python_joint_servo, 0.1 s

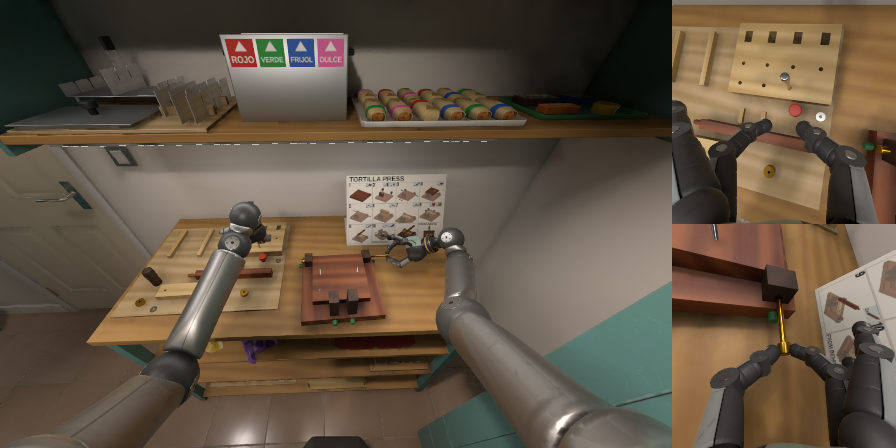R joints 48 -2 59 40 -56 -85 3, 715 -209 60, 29 69 -67, 91 2 42, 8, tips 0 -13 144, 23 82 144, 0 13 146, -23 78 145. L joints 29 15 -15 93 4 -93 103, 695 290 162, 46 25 -85, 15 -97 -21, 27, tips 0 23 145, 23 -102 129, 0 -22 147, -23 -101 131. Torso joints 852. Base. Head 0 41. Camera 141 0 726, 75 0 -66, 0 -100 0
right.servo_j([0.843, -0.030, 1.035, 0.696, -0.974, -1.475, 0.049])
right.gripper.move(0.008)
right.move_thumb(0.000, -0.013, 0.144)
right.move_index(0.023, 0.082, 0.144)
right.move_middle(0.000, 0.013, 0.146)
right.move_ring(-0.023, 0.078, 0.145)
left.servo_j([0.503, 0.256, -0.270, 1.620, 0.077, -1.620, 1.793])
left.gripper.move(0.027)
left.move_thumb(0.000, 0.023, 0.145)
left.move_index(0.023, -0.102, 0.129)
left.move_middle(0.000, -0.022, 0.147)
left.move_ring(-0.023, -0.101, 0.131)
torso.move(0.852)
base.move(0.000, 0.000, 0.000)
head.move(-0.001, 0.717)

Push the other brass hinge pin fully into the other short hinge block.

right.servo_j([0.845, -0.027, 1.036, 0.686, -0.972, -1.473, 0.045])
right.gripper.move(0.000)
right.move_thumb(0.000, 0.011, 0.130)
right.move_middle(0.000, -0.028, 0.118)
left.move_thumb(0.000, 0.024, 0.145)
left.move_index(0.023, -0.102, 0.130)
left.move_ring(-0.023, -0.104, 0.128)
